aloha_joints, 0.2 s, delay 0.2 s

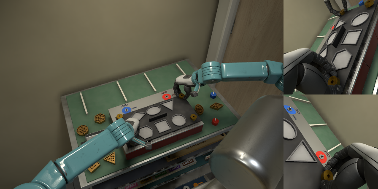R joints 113 34 -93 103 68 -68 56, 590 -89 936, 0 -1 -100, 95 31 0, 17, tips 15 31 124, 24 63 125, 6 63 125. L joints 139 62 -120 134 76 -54 49, 465 188 935, 0 1 -100, -87 49 1, 17, tips 18 -31 124, 24 -63 125, 6 -63 125. Torso joints 189. Base. Camera 14 309 1683, 64 -23 -73, -37 -93 -3
[2.428, 1.074, -2.086, 2.339, 1.325, -0.937, 0.847, 0.18, 0.018, -0.031, 0.124, 0.024, -0.063, 0.125, 0.006, -0.063, 0.125, 1.972, 0.588, -1.627, 1.793, 1.179, -1.188, 0.983, 0.18, 0.015, 0.031, 0.124, 0.024, 0.063, 0.125, 0.006, 0.063, 0.125, 0.189, 0.000, 0.000, 0.000]

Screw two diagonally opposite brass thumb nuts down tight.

[2.213, 1.110, -1.889, 2.081, 1.932, -0.906, -0.320, 0.03, 0.015, -0.050, 0.118, 0.023, -0.056, 0.123, 0.005, -0.053, 0.121, 2.019, 0.386, -1.681, 1.714, 1.111, -1.589, 1.681, 0.03, 0.016, 0.044, 0.120, 0.023, 0.057, 0.123, 0.006, 0.055, 0.122, 0.188, 0.000, 0.000, 0.000]
